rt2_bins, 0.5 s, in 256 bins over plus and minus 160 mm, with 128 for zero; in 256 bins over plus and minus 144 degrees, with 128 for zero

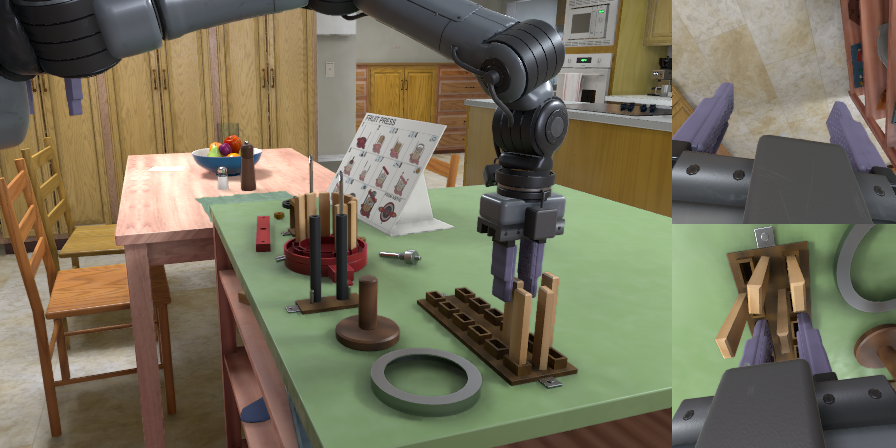R 118 -782 101, 0 1 -100, -53 85 1, 27. L 387 63 298, 0 0 -100, 0 -100 0, 94. Base. Camera -613 -698 380, 94 19 -27, 20 -98 0

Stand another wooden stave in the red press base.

0 128 128 132 128 128 128 254 128 128 128 128 128 128 0 128 128 128
